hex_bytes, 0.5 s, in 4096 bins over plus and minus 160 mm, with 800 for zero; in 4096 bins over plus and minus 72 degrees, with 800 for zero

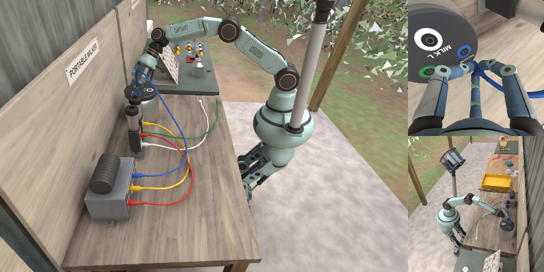R -295 555 1096, -42 77 -48, -50 -64 -59, 12, tips 0 -12 144, 15 6 145, -13 6 145. Base. Camera 1607, 5 63 78, 100 -8 0

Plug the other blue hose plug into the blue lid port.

8037CE82A7EC82A822FF98007EF80D7F18017FF80B7F47FE800800800
